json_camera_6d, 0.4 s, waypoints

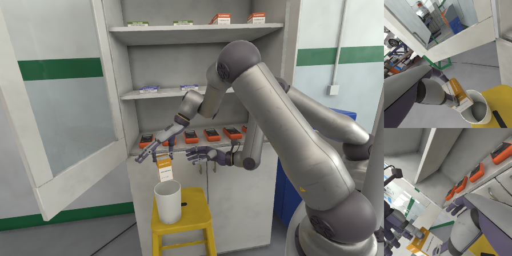R 0 130 791, -95 20 -23, -28 -25 93, 90, tips 17 -2 137, 27 104 138, 5 105 138, -17 105 134. L -98 120 725, 6 96 28, 95 -14 29, 83, tips 27 -38 140, 27 -104 138, 5 -170 111, -22 -160 106. Camera 1264, -5 -96 -28
{"right": {"position": [0.000, 0.130, 0.791], "rotation": [-0.132, -0.945, -0.299, -0.276, -0.255, 0.927], "gripper": 0.090, "thumb": [0.017, -0.002, 0.137], "index": [0.027, 0.104, 0.138], "middle": [0.005, 0.105, 0.138], "ring": [-0.017, 0.105, 0.134]}, "left": {"position": [-0.098, 0.120, 0.725], "rotation": [-0.321, -0.249, 0.914, 0.945, -0.144, 0.293], "gripper": 0.083, "thumb": [0.027, -0.038, 0.140], "index": [0.027, -0.104, 0.138], "middle": [0.005, -0.170, 0.111], "ring": [-0.022, -0.160, 0.106]}}

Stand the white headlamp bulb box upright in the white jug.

{"right": {"position": [0.066, 0.105, 0.831], "rotation": [-0.131, -0.949, -0.286, -0.197, -0.258, 0.946], "gripper": 0.090, "thumb": [0.017, -0.003, 0.137], "index": [0.027, 0.104, 0.138], "middle": [0.005, 0.105, 0.138], "ring": [-0.016, 0.105, 0.134]}, "left": {"position": [-0.095, 0.139, 0.735], "rotation": [-0.329, -0.249, 0.911, 0.943, -0.134, 0.304], "gripper": 0.068, "thumb": [0.029, -0.047, 0.138], "index": [0.027, -0.097, 0.138], "middle": [0.005, -0.170, 0.111], "ring": [-0.022, -0.160, 0.106]}}
